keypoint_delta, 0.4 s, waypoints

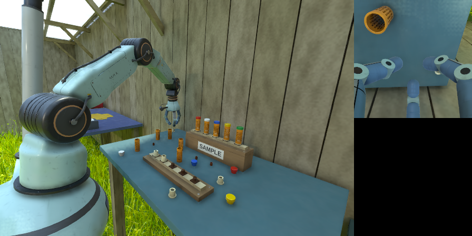R -17 266 1009, 4 99 10, -19 -9 98, 32, tips 0 -25 146, 21 12 146, -21 12 146. Base. Camera 346, 1 22 97, 100 -2 0

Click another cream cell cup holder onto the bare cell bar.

R495530569503501503502497511t500500500i501500500m500500500 B500500500
